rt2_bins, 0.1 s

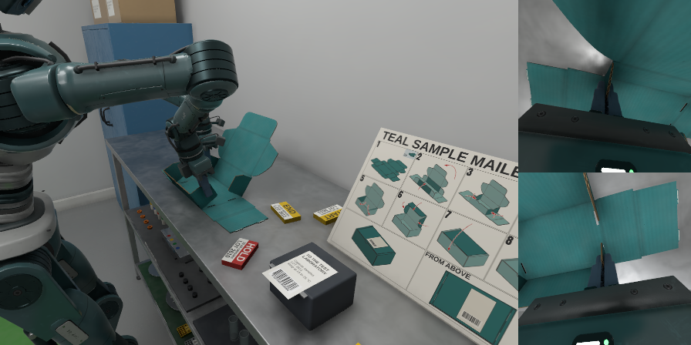R 416 -105 55, 27 1 -96, 2 -100 0, 3. L 517 106 45, 7 1 -100, 3 -100 0, 3. Base. Camera 78 -884 474, 51 76 -40, 83 -56 -1

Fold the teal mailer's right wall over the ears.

0 131 128 127 128 141 127 245 126 128 127 129 113 127 245 128 128 128
